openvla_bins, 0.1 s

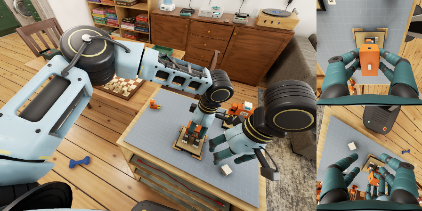R 198 144 388, -10 65 75, -99 0 -13, 48, tips 19 -32 131, 19 32 131, -19 32 131, -19 -31 131. L 151 92 516, -2 64 77, -46 68 -58, 30, tips 19 23 130, 19 -23 131, -19 -31 131, -19 28 130. Base. Camera 575, 0 -66 -75

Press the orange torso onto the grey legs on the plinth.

128 128 128 128 128 128 109 128 128 128 128 128 128 128 128 128 128 128 128 128 131 131 128 128 128 34 128 128 128 128 128 128 128 128 128 128 128 128 128 128 128
